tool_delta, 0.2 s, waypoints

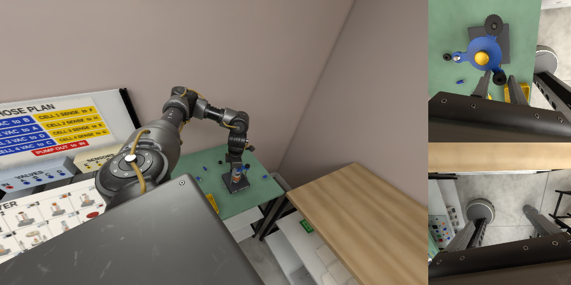R 571 314 -269, 0 100 0, 56 0 -83, 110. L 99 603 477, 0 100 0, 6 0 -100, 36. Head 56 41. Camera 1634, 0 65 76, 100 0 0

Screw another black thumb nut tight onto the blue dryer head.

R500500500 L500500500500500437500
